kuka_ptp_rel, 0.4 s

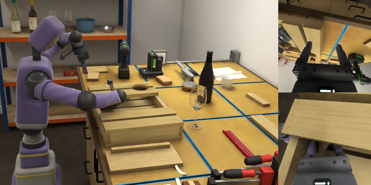R joints 92 41 -100 85 144 -62 95, 372 -30 36, -26 77 -59, 95 32 0, 43. L joints 123 64 -80 131 -69 94 -108, 287 150 172, 24 -14 -96, 0 99 -14, 68. Torso joints 327. Camera 113 -1642 803, 24 89 -39, 97 -24 4

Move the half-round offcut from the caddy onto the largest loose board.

R: PTP_REL {A1 -0.01, A2 -0.12, A3 0.01, A4 -0.06, A5 0.01, A6 -0.02, A7 0.06}
R: GRIP(36.6)
